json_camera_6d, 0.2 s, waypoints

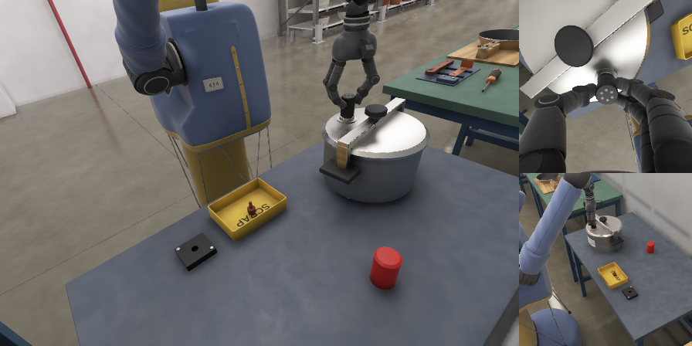R 249 -207 793, 10 80 60, -99 14 -2, 25, tips 0 -24 175, 15 23 177, -15 23 177. Base. Camera 1322, -10 -80 -59
{"arm": {"position": [0.249, -0.207, 0.793], "rotation": [0.100, 0.589, -0.802, -0.990, 0.138, -0.022], "gripper": 0.025, "thumb": [0.000, -0.024, 0.175], "index": [0.015, 0.023, 0.177], "middle": [-0.015, 0.023, 0.177]}, "base": [0.000, 0.000, 0.000]}

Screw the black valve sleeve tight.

{"arm": {"position": [0.249, -0.206, 0.793], "rotation": [-0.344, 0.585, -0.734, -0.934, -0.134, 0.331], "gripper": 0.010, "thumb": [0.000, 0.010, 0.158], "index": [0.015, -0.003, 0.166], "middle": [-0.015, -0.003, 0.167]}, "base": [0.000, 0.000, 0.000]}
